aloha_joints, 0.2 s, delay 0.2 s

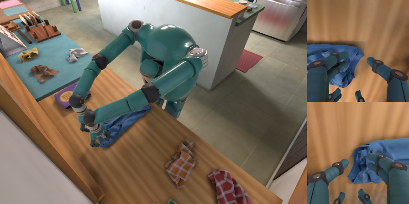R joints 80 18 -59 43 -105 88 32, 569 -56 849, -7 7 -100, -99 -9 7, 40, tips 0 -29 145, 12 28 146, -12 28 146. L joints 94 19 -102 39 -64 71 38, 583 64 847, -5 -5 -100, 100 7 -5, 39, tips 0 28 145, 12 -28 146, -12 -28 146. Torso joints 487. Base. Camera 743 642 1761, -47 -48 -74, -71 70 0
[1.641, 0.340, -1.780, 0.687, -1.118, 1.233, 0.661, 0.31, 0.000, 0.028, 0.145, 0.012, -0.028, 0.146, -0.012, -0.028, 0.146, 1.390, 0.318, -1.029, 0.757, -1.831, 1.529, 0.566, 0.32, 0.000, -0.029, 0.145, 0.012, 0.028, 0.146, -0.012, 0.028, 0.146, 0.487, 0.000, 0.000, 0.000]

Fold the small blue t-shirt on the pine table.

[1.586, 0.267, -1.781, 0.558, -1.120, 1.241, 0.605, 0.32, 0.000, 0.029, 0.145, 0.012, -0.028, 0.146, -0.012, -0.028, 0.147, 1.381, 0.253, -1.050, 0.635, -1.837, 1.489, 0.511, 0.32, 0.000, -0.030, 0.145, 0.012, 0.028, 0.147, -0.012, 0.028, 0.147, 0.487, 0.000, 0.000, 0.000]
